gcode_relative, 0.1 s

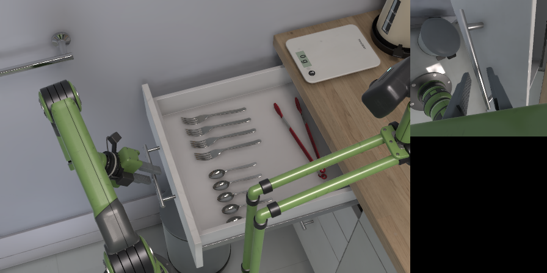R 353 -83 32, 5 -71 -71, 5 -70 71, 34. Camera -441 -62 1289, 57 -12 -81, -23 -97 -2

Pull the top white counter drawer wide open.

G91 G1 X0.0 Y7.4 Z8.7
